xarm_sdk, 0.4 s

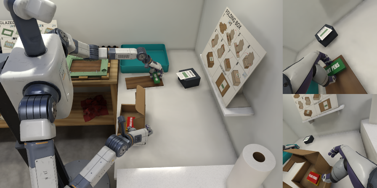R 423 -92 977, 3 82 -57, 99 -8 -7, 67, tips 15 6 125, 24 88 125, 7 88 126, -10 40 66, -22 39 59. L 622 453 836, 0 0 -100, -100 -1 0, 35, tips 15 -21 124, 24 -71 125, 7 -72 126, -9 -40 59, -21 -39 53. Base. Camera 328 -779 1854, 11 72 -68, 99 -15 1
right.set_servo_cartesian([423.3, -91.6, 977.3, -173.1, -54.7, 79.6])
right.set_gripper_position(597)
right.move_thumb(15.1, 5.6, 124.5)
right.move_index(23.7, 87.8, 125.4)
right.move_middle(6.7, 88.2, 125.6)
right.move_ring(-9.5, 40.4, 65.8)
right.move_little(-21.7, 39.1, 59.4)
left.set_servo_cartesian([621.6, 453.1, 835.9, 179.9, 0.1, -89.2])
left.set_gripper_position(312)
left.move_thumb(15.2, -21.2, 124.3)
left.move_index(23.9, -71.5, 125.4)
left.move_middle(6.7, -71.6, 125.6)
left.move_ring(-9.4, -39.7, 59.2)
left.move_little(-20.9, -39.5, 53.5)
base.move(0.0, 0.0, 0.0)

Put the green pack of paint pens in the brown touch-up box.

right.set_servo_cartesian([423.0, -91.7, 977.4, -173.1, -54.7, 79.6])
right.set_gripper_position(595)
right.move_thumb(15.2, 5.8, 124.6)
right.move_index(24.0, 88.3, 125.0)
right.move_ring(-9.6, 40.5, 65.4)
right.move_little(-21.5, 39.0, 58.7)
left.set_servo_cartesian([572.2, 413.5, 893.0, 178.1, -0.1, -91.3])
left.set_gripper_position(179)
left.move_thumb(15.2, -32.2, 122.2)
left.move_index(23.6, -65.2, 124.3)
left.move_middle(6.4, -66.2, 124.2)
left.move_ring(-9.9, -41.1, 56.9)
left.move_little(-21.0, -40.8, 51.8)
base.move(0.0, 0.1, 0.0)
